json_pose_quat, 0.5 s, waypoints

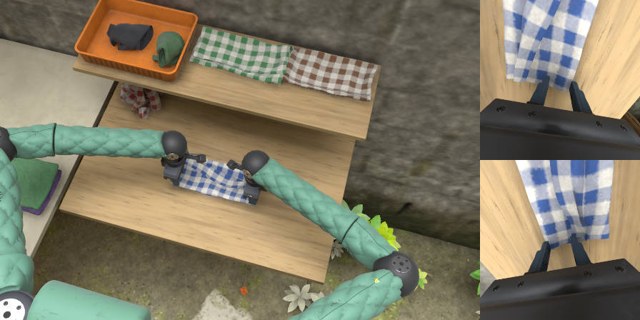R 713 -161 32, -2 0 -100, 100 0 -2, 40. L 705 100 34, -2 0 -100, -100 0 2, 40. Base. Camera -19 -317 1705, 45 12 -89, 28 -96 1
{"right": {"position": [0.713, -0.161, 0.032], "rotation": [0.006, -0.707, -0.707, 0.006], "gripper": 0.040}, "left": {"position": [0.705, 0.100, 0.034], "rotation": [0.007, 0.709, -0.705, -0.008], "gripper": 0.040}, "base": [0.000, 0.000, 0.000]}

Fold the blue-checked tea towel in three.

{"right": {"position": [0.707, -0.159, 0.018], "rotation": [-0.004, -0.707, -0.708, -0.004]}, "left": {"position": [0.701, 0.100, 0.018], "rotation": [-0.003, 0.709, -0.706, 0.003]}}
